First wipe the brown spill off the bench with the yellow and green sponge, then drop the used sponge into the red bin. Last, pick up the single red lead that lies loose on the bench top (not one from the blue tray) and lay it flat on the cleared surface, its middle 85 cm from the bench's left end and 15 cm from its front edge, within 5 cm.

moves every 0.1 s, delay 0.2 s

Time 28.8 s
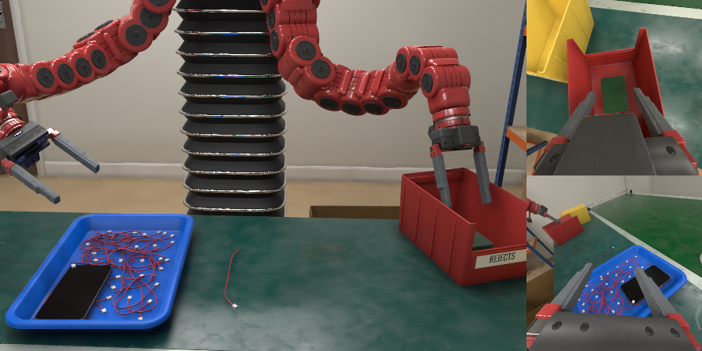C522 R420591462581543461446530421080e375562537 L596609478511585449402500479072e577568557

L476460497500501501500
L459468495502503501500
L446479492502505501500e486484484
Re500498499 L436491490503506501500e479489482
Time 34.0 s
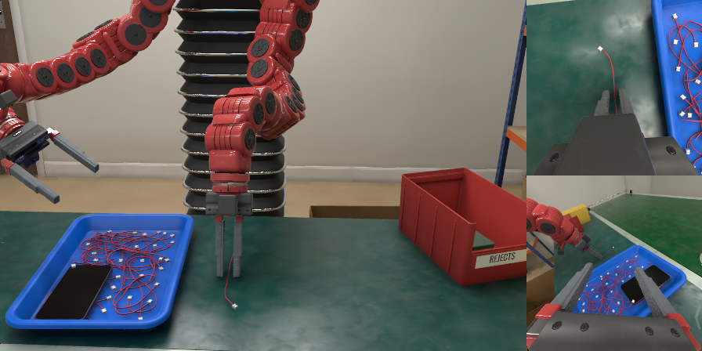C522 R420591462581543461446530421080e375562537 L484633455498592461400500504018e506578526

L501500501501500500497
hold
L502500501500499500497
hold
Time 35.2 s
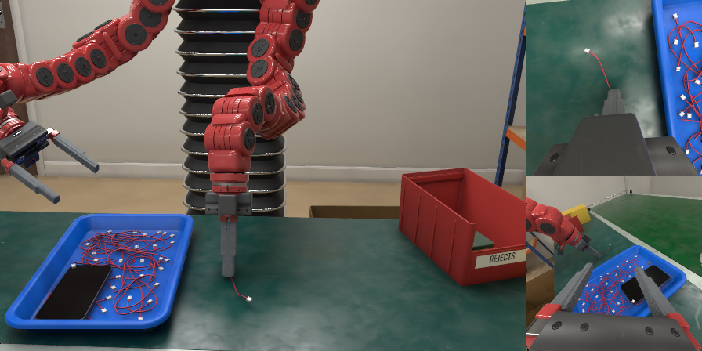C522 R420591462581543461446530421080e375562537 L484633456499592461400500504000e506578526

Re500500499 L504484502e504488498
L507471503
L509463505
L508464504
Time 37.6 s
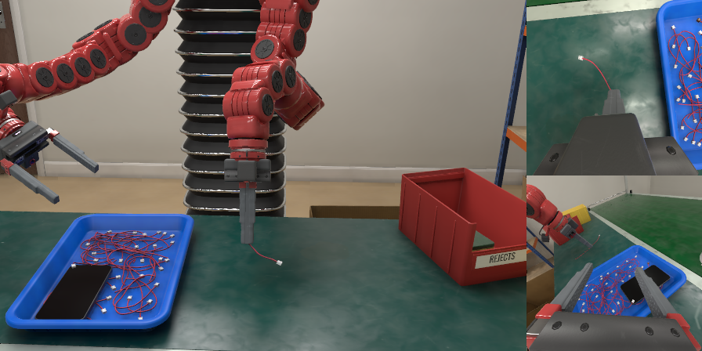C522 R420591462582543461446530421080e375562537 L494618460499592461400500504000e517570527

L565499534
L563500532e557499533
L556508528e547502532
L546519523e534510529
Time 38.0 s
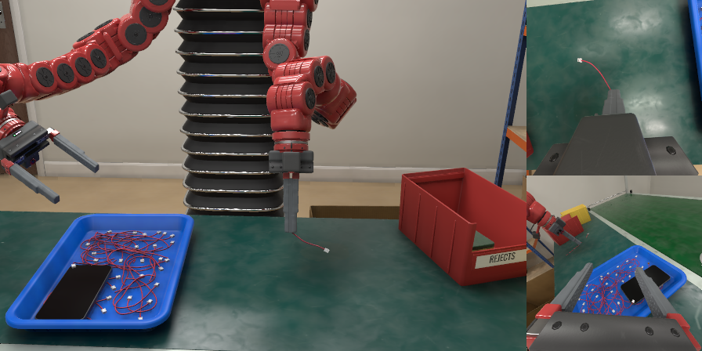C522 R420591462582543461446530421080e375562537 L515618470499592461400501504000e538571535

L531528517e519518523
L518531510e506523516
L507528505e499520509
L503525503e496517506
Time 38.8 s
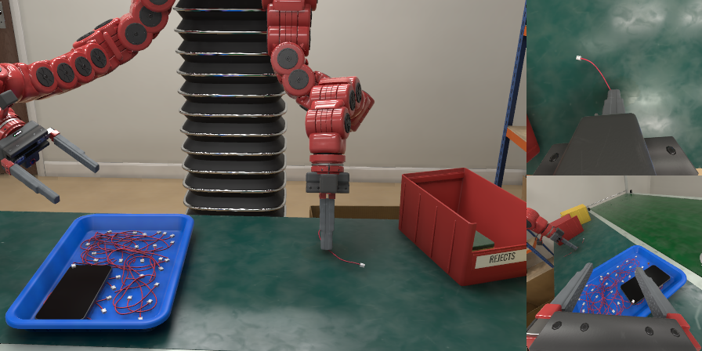C522 R420591462581543461446530421080e375562537 L530632478498592462400500504000e551579548

hold
hold
L499499501
hold
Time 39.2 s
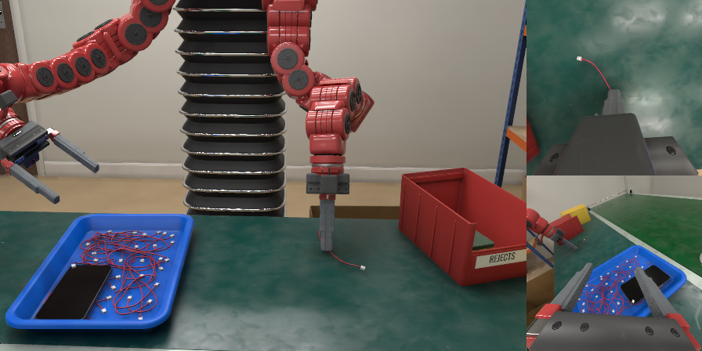C522 R420591462581543461446530421080e375562537 L530632478498592462400500504000e551580548

L499499501
hold
hold
hold
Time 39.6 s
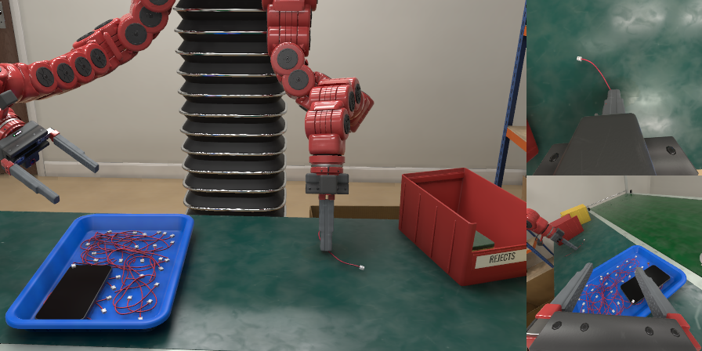C522 R420591462581543461446530421080e375562537 L530632478498592462400500504000e551580548

hold
L500498500500500500540
L500497501500500500540
L500497501500500500540
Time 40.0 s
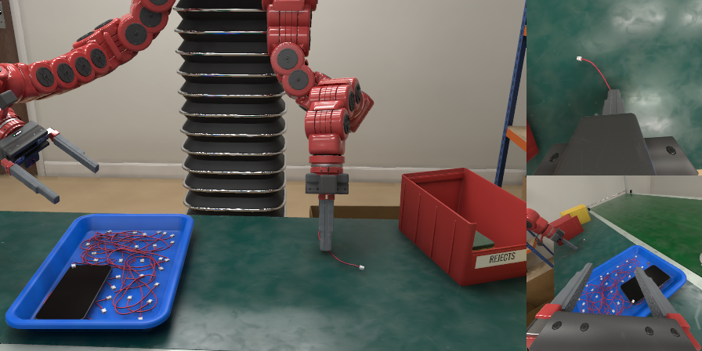C522 R420591462581543461446530421080e375562537 L530632478498592462400500504000e551580548

L500496501500500500540
L501489502500500500540
L501479504500500500535
L501464507
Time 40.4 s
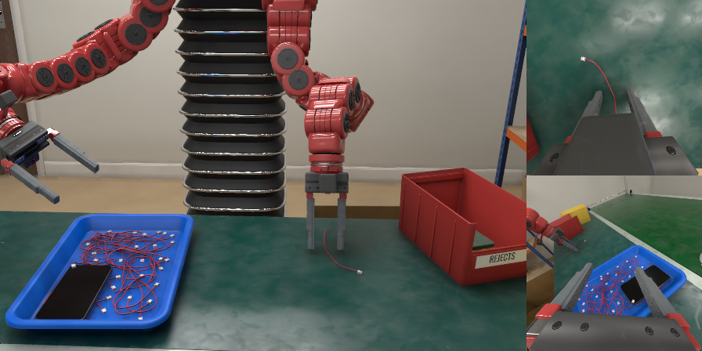C522 R420591462581543461446530421080e375562537 L530631478498592462400500504052e551580548

L501453510e512470496
L500447511e514464495
L501447511e515459494
L500455509e512463495
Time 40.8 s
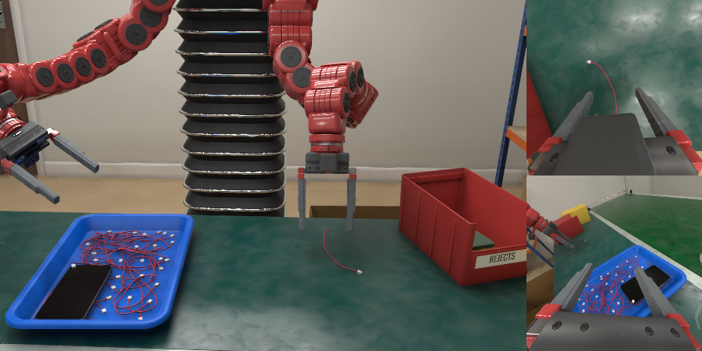C522 R420591462581543461446530421080e375562537 L530620480499592461400500504080e553575547

L500466508
L500479505
hold
hold
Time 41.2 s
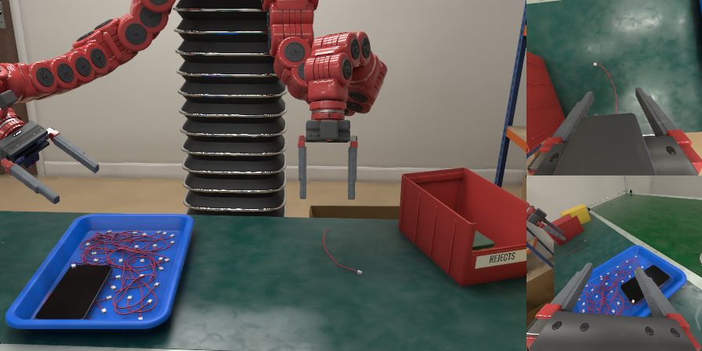C522 R420591462581543461446530421080e375562537 L530606482499592461400500504080e557563546

L501499501
hold
hold
hold
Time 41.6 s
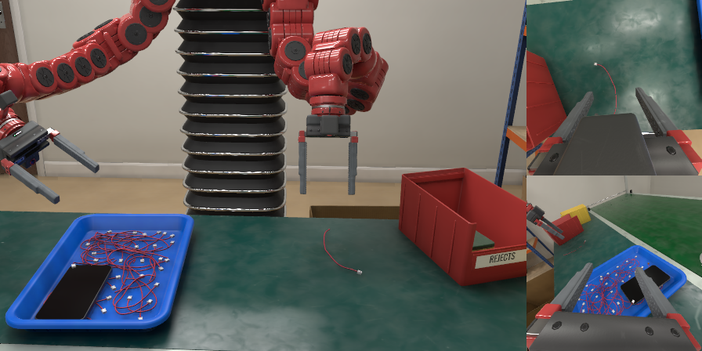C522 R420591462581543461446530421080e375562537 L530605482499592462400500504080e557561545

hold
hold
hold
hold
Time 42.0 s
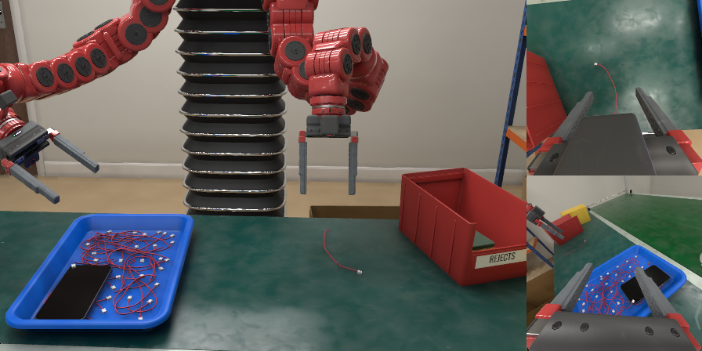C522 R420591462581543461446530421080e375562537 L530605482499592462400500504080e558561545

hold
hold
hold
hold
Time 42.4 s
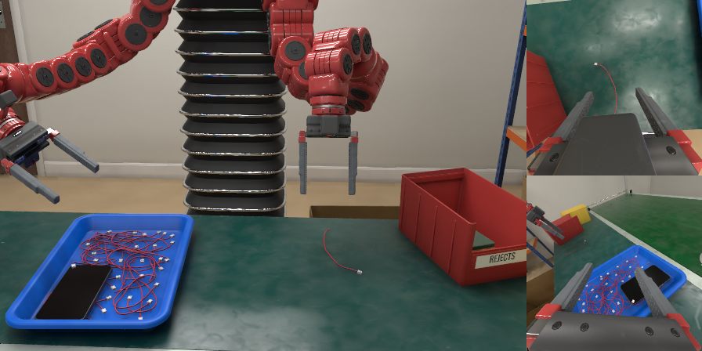C522 R420591462581543461446530421080e375562537 L530605482499592462400500504080e558561545

hold
hold
hold
hold
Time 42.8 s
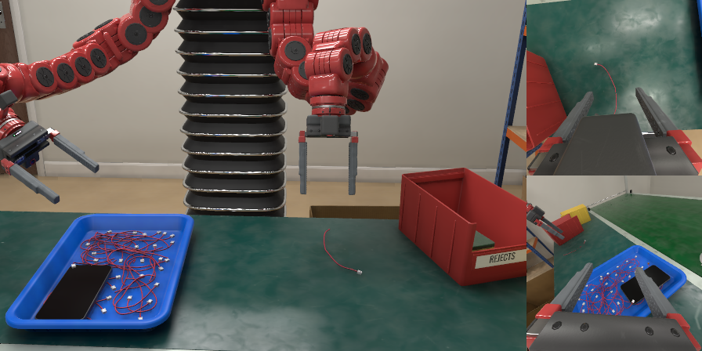C522 R420591462581543461446530421080e375562537 L530605482499592462400500504080e558561545

hold
hold
hold
hold
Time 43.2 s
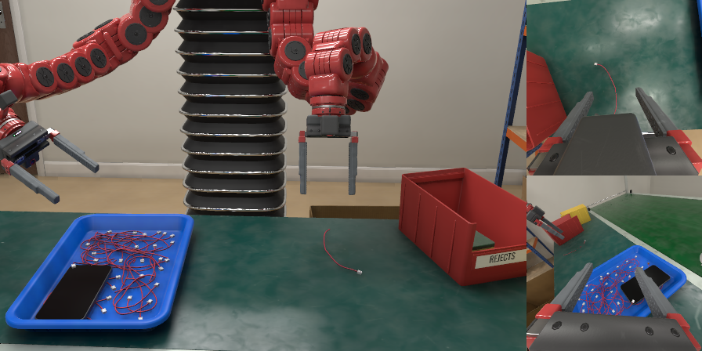C522 R420591462581543461446530421080e375562537 L530605482499592462400500504080e558561545

hold
hold
hold
hold
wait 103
done
